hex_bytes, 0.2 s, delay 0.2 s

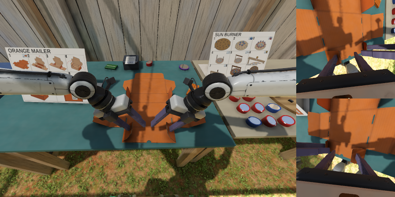R 64 428 226, -47 88 1, 88 47 0, 85. L -56 428 228, 47 88 0, 88 -47 -2, 70. Base. Head 0 48. Camera 507, 0 74 67, 100 0 0

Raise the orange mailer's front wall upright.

7F38427907397865883728B67D87BD8767C8AAB740800800800800800
